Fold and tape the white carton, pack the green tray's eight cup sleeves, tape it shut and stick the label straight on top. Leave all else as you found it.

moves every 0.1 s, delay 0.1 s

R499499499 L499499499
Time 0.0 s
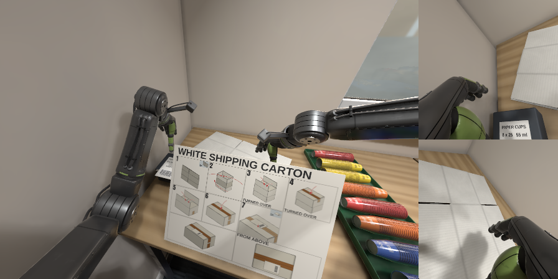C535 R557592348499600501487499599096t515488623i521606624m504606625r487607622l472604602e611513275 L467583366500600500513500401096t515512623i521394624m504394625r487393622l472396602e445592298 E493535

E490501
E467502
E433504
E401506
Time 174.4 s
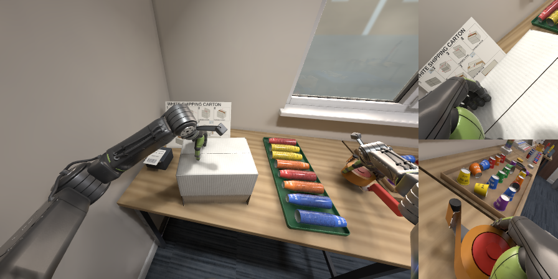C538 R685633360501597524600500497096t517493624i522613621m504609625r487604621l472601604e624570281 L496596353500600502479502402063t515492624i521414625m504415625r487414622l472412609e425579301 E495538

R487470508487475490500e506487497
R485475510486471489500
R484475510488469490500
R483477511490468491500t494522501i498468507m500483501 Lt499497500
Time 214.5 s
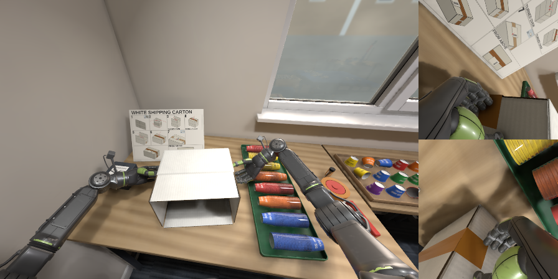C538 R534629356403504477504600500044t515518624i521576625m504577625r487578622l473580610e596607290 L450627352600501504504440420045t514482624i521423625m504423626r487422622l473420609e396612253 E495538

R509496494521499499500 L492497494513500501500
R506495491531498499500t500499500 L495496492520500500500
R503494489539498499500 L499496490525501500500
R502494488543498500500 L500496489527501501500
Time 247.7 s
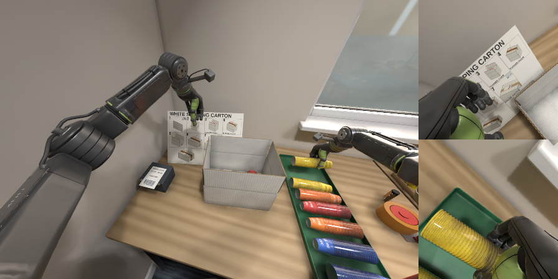C538 R637628369497597476517524596039t516518624i521572625m504573625r487574621l473570609e623560283 L492575376505598483474485405046t515484624i521423625m504423625r487422622l473420609e437552306 E495538

R470453496497478497500e499480499
R467455496497478497500
R464458497497478497500
R462460497497478497500
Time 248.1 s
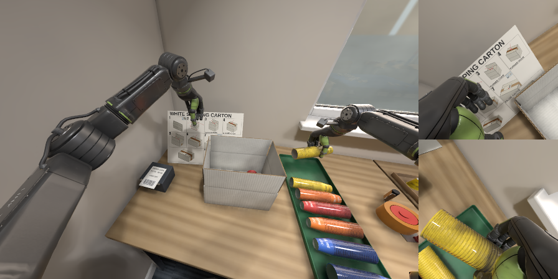C538 R624608368510596474487528595039t516518624i521572625m504572625r487574621l473570609e623552283 L492575376505598483474485405046t515484624i521423625m504423625r487422622l473420609e437552306 E495538

R459463497497478498500
R457467497496478498500
R455470496496477498500
R454474495497477498500e485487516
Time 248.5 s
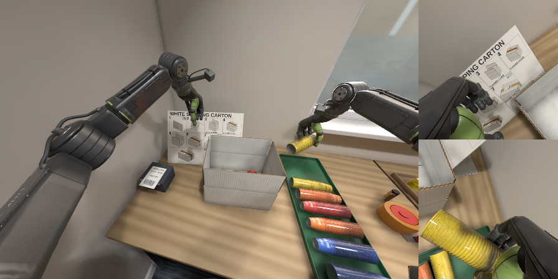C538 R609594367521594474461532586039t516518624i521572625m504572625r487574621l473570609e620548286 L492574376505598483474485405046t515484624i521423625m504423625r487422622l473420609e437552306 E495538

R452479494497478499500e484488516
R450483493496478500500e482489516
R449489492496478500500
R449493492497478500500
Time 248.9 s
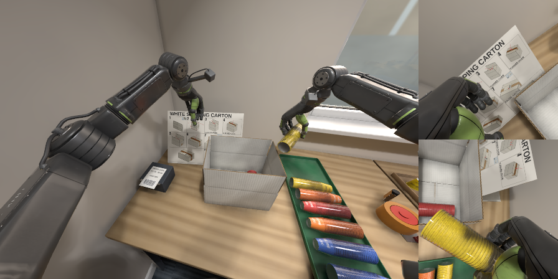C538 R586585365533592480432538562039t516518624i521572625m504572625r487574621l473570609e612542293 L492575376505598483474485405046t515484624i521423625m504423625r487422622l473420609e437552306 E495538

R450498491497479501500
R452500490497481501500
R454503489498482501500m501496499r500499500l499499500
R458504490499484501500e483499512
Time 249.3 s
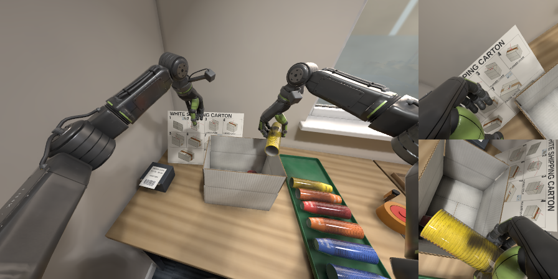C538 R565584362538592487416540536039t516518624i521572625m504572625r487574621l473570609e605542300 L492575376505598483474485405046t515484624i521423625m504423625r487422622l473420609e437552306 E495538

R463504491499487501500e484499511
R468503492499489501500e485501510
R472503493499490502500e486501509
R478503494499492501500
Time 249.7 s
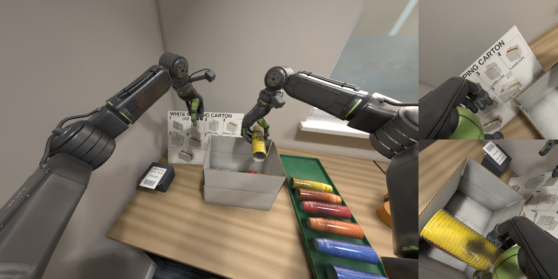C538 R549586359538592493410539518039t516518624i521572625m505572625r487573622l472570609e599542304 L492575376505598483474485405046t515484624i521423625m504423625r487422622l473420609e438552306 E495538

R487501496
hold
R499499498500500501500
Rt499511499r500499500l501498500
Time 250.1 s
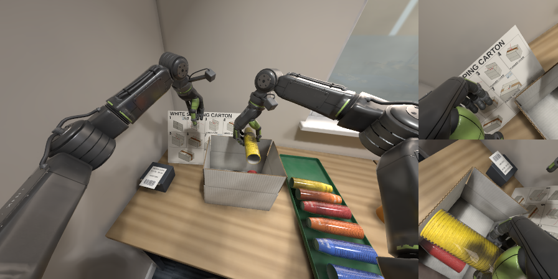C538 R545587358538592495409539513039t516518624i521572625m505572625r487573622l472570609e597542305 L492575376505598483474485405046t515484624i521423625m504423625r487422622l473420609e438552306 E495538

R497501499
R478511501500500502500
R459525502501500505500
R454538503501500506500
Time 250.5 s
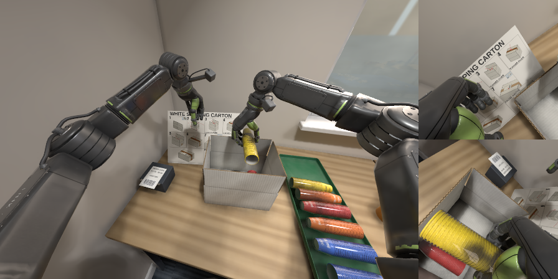C538 R538591358535593495407536513039t515518625i521571625m505572625r487573622l473569609e593545308 L492574376505598483474485405046t515484624i521423625m504423625r487422622l473420609e437552306 E495538

R460546504501500506500e481524512
R473553502501500505500e486525509
R486557500501500503500
R495558499
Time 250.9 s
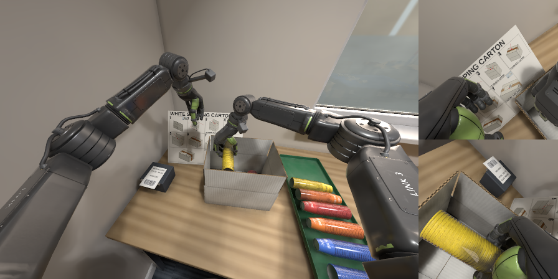C538 R524610360529596495405529513039t515518625i521571625m505572625r487573622l473569609e588553311 L492575376505598483474485405046t515484624i521423625m504423625r487422622l473420609e438552306 E495538

R498557499
R499551498
R500544498e492522501
R500532499e495515499
